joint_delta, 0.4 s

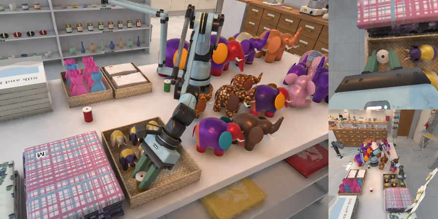R joints -4 49 128 -26 64 -131, 585 -40 48, 47 -36 -81, -62 -79 0, 31. Camera 955 112 565, -79 -21 -58, -30 95 6

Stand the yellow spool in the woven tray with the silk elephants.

R501497500503497494512
